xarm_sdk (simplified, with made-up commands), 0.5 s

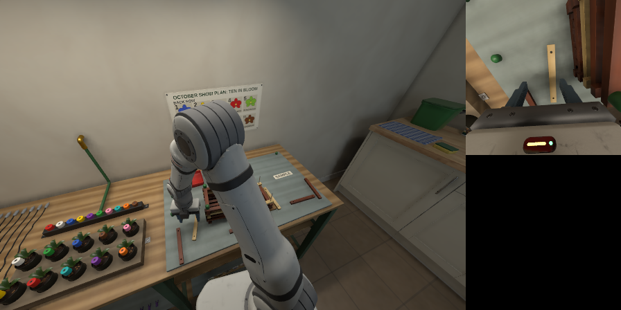R 417 239 63, 0 0 -100, -15 -99 0, 66. Camera 8 131 726, 77 -17 -62, -22 -98 0
arm.set_servo_cartesian([417.0, 239.2, 63.0, -179.8, 0.0, -8.7])
arm.set_gripper_position(510)

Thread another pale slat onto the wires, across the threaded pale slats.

arm.set_servo_cartesian([417.3, 239.3, 39.4, -179.7, 0.0, -8.7])
